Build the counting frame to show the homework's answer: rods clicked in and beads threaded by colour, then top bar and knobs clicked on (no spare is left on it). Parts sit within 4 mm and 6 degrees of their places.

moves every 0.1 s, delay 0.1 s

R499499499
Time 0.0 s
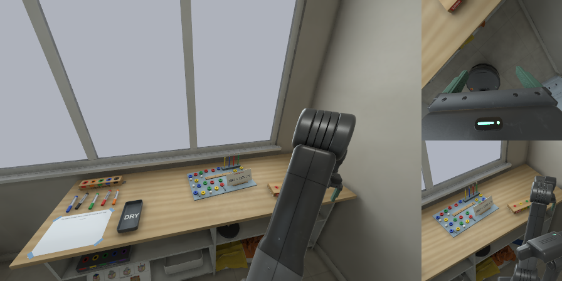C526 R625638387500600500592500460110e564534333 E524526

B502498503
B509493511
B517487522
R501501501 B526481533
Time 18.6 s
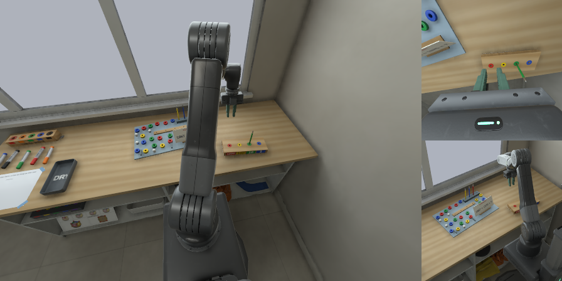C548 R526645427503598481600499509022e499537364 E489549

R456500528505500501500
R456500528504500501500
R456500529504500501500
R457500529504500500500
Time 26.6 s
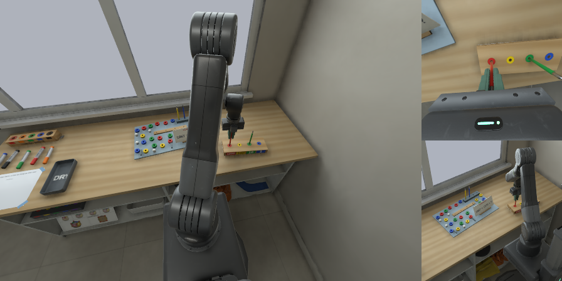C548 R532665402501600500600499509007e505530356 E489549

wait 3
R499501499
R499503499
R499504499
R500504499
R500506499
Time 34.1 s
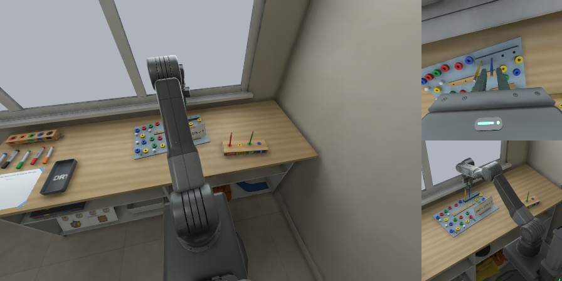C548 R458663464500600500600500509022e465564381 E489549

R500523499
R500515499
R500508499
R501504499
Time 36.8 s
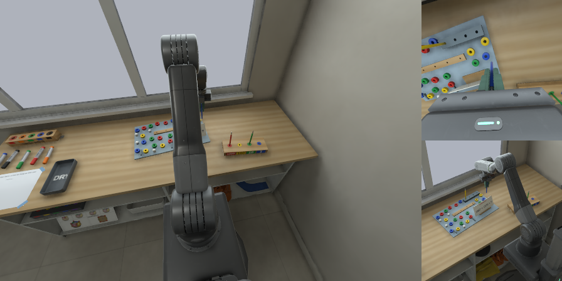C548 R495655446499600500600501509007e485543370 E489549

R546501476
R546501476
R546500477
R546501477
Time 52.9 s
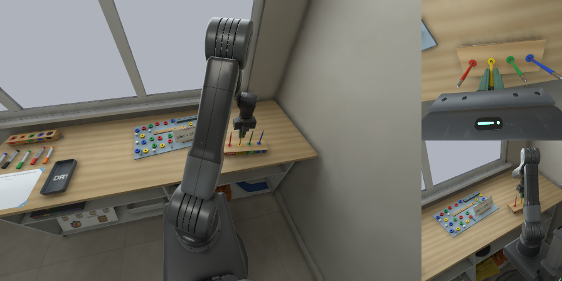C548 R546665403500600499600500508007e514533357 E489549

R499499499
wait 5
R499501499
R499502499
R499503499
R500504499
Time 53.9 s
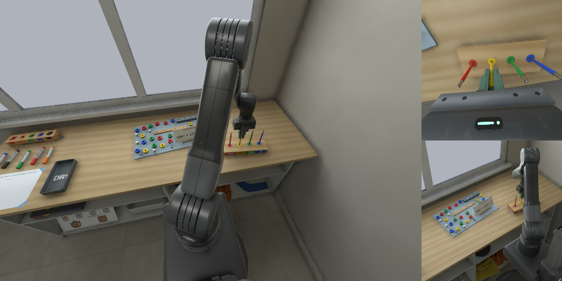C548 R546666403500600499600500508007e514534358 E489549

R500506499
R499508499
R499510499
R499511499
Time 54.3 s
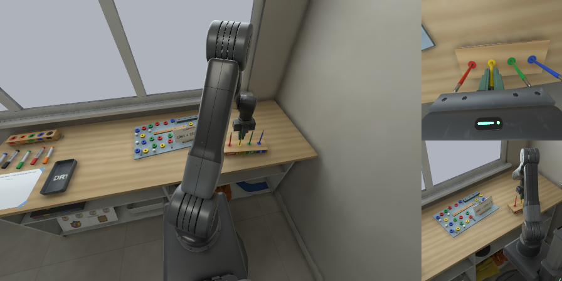C548 R546670403500600499600500508007e515536360 E489549

R500510499
R499509499
R499509499
R499510499
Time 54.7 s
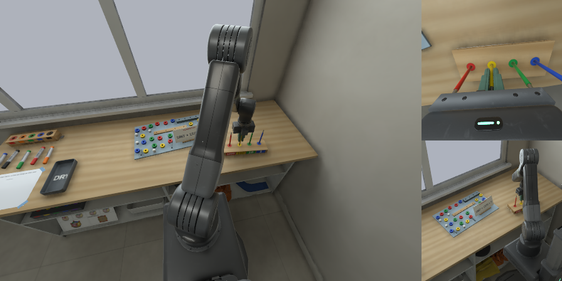C548 R546672403500600500600500508007e515537362 E489549

R500511499
R500510499
R499507499
R499503499
R499500499
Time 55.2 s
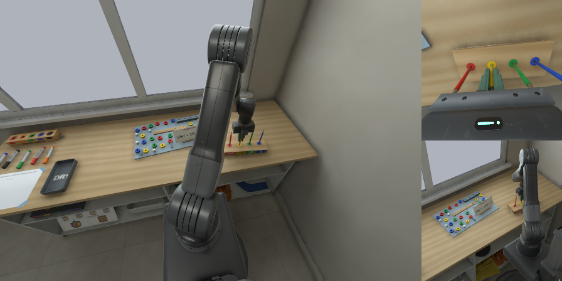C548 R546672403500600500600500508007e515537362 E489549

R499497499
hold
R500496499
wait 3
R499496499500500500515
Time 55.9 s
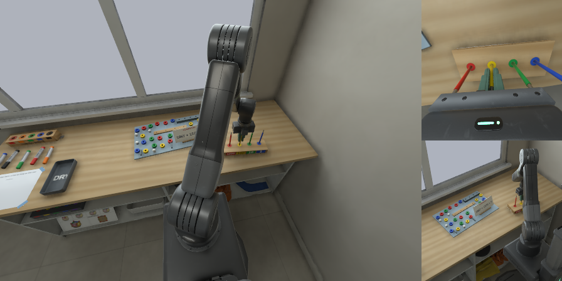C548 R546672403500600500600500508007e515537361 E489549

hold
hold
hold
R500496499
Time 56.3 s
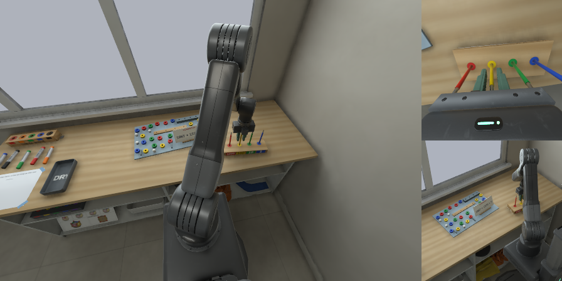C548 R546671403500600500600500508022e515536361 E489549

R500489499
R499477499
R499464499
R495454499500499500500
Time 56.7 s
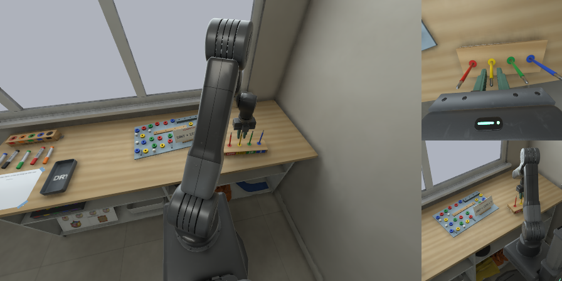C548 R546662403500600500600500508022e513531355 E489549

R489451500499497500500
R477457501497495499520
R463469502496492499500
R453483503495490499500
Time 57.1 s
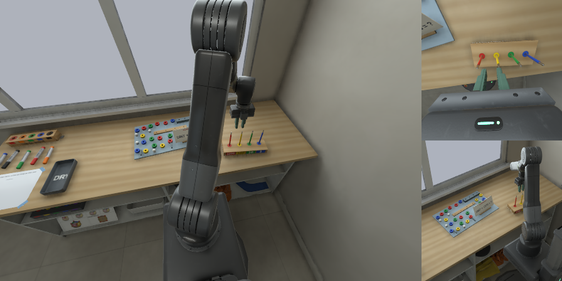C548 R536643404501600496599500516022e504522345 E489549

R449496503494489499500
R447503503494488499500
R447504504494488499500
R448504504494488498500
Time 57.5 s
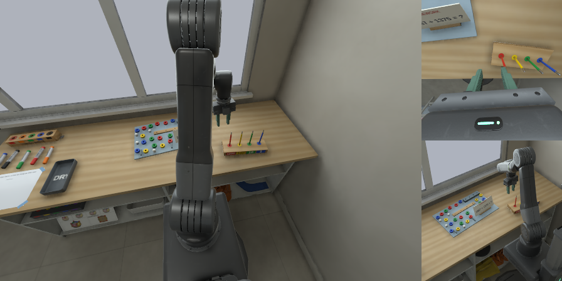C548 R514643406505599487594500533042e493523347 E489549

R449505503494489498500
R449504503495489498500
R449504504495488498500
R449504504495488498500
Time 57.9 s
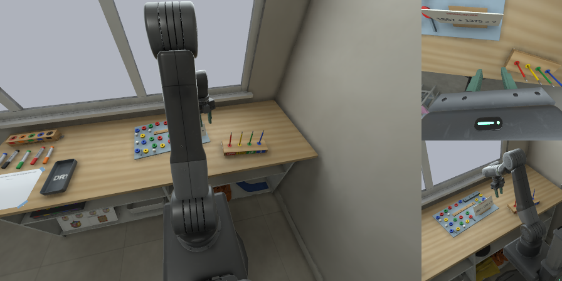C548 R491645408512597480587500550042e480526351 E489549

R449505504495489497500
R449504504495489497500
R449504505495488497500
R450504505496488497500
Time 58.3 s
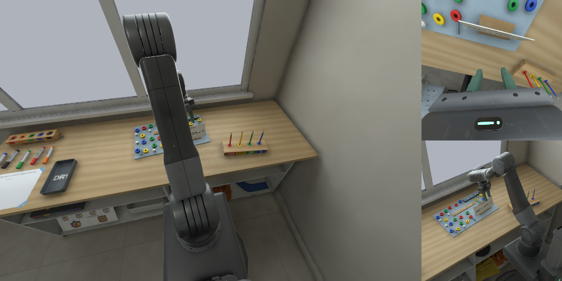C548 R468648410521595475577500564042e466532355 E489549

R450505504496488496500
R451507504496489496500
R453513505496490496500
R464524504497492497500
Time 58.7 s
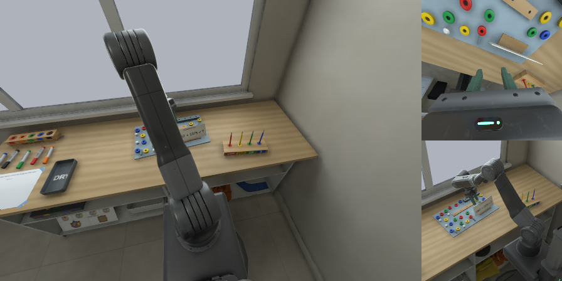C548 R446651413531591474564500577042e451542358 E489549

R481539501499495499500
R494547500500498500500
R500548499
R501540499
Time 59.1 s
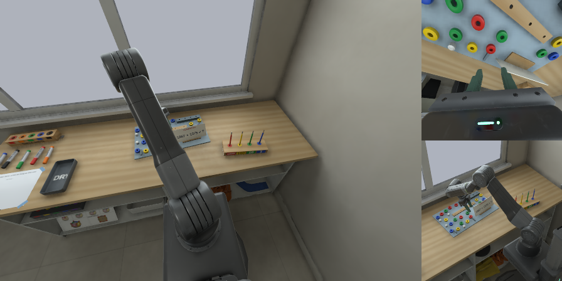C548 R441671413534590474561500580042e443554365 E489549

R501529499
R501518500
R501510500
R501504499
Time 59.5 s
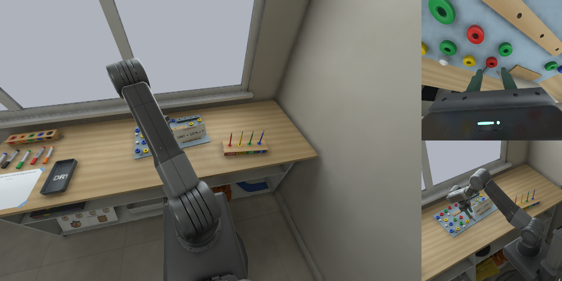C548 R441680413534590474561500580042e441560368 E489549

hold
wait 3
R501499500
R502499500
hold
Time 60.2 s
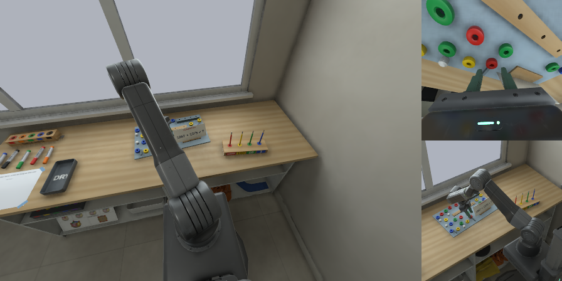C548 R441681413534591474561500579042e441560368 E489549

hold
hold
R501505499
R501510499
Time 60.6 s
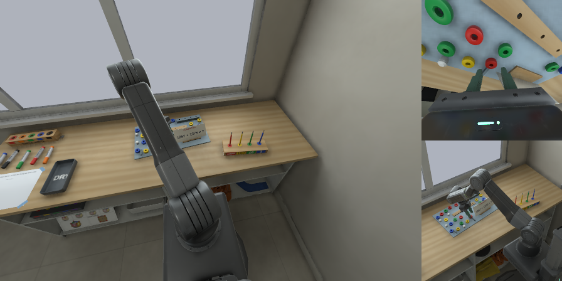C548 R441682413534591474561500579042e441561368 E489549

R501512499
R501511499
R501508500
R501504500
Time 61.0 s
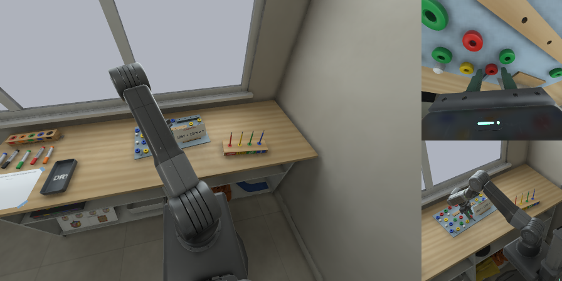C548 R441687413534591474561500579042e440564370 E489549

hold
hold
R500499499500500500460
R500499499500500500460
R501500499500500500460
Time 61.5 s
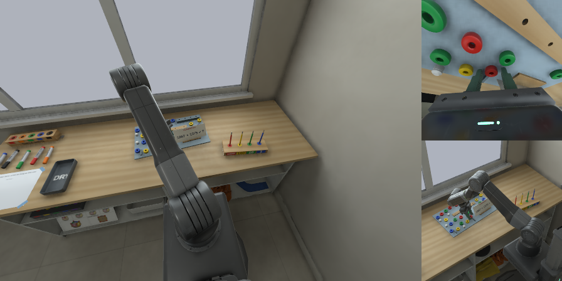C548 R441687413534591474561500579042e440565370 E489549

hold
hold
R501499500500500500472
hold
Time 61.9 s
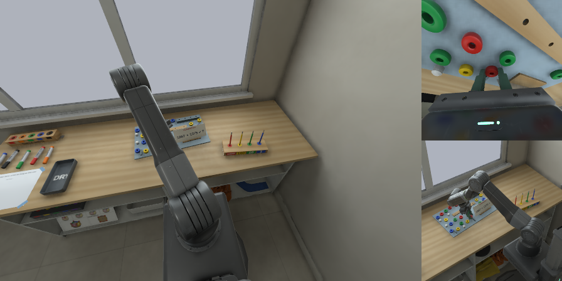C548 R441687413534590474561500579028e440565370 E489549

hold
hold
R500499499
hold
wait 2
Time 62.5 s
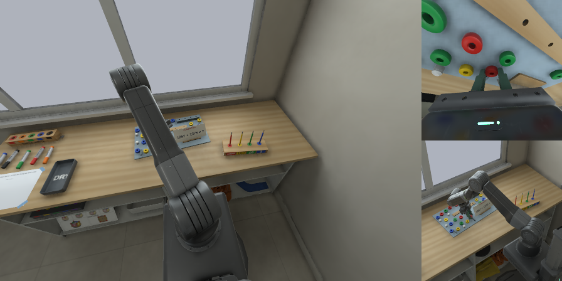C548 R441687413534590474561500579028e440565370 E489549

R501492499
R501482499
R501469499
R502457499
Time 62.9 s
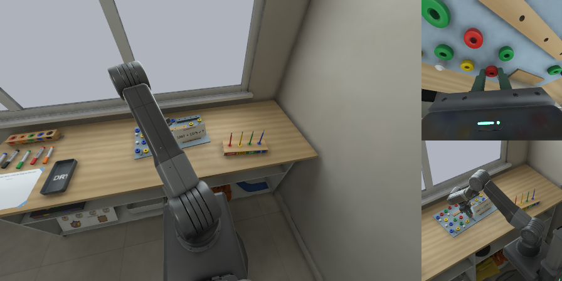C548 R441680413534590474561500579028e441560368 E489549

R506451499500501500500
R513450498500503500500
R525456496500506500500
R537465494500509500500
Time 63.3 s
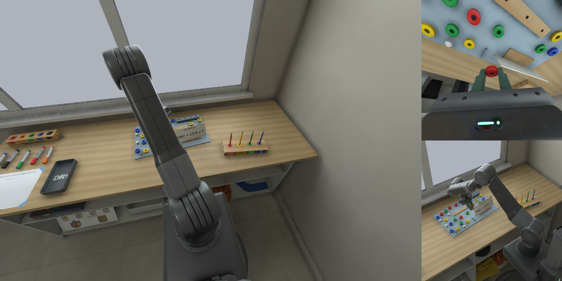C548 R447659413532591473564500576028e449546361 E489549

R545477493499512500500
R550486493499513500500
R552491493500513500500
R552492492500514500500
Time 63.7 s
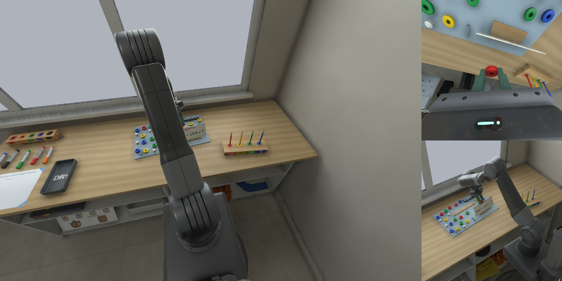C548 R468652410526591467578500563027e463538360 E489549

R551493491500514499500
R551493492500513499500
R552493493500513499500
R552493493500514500500
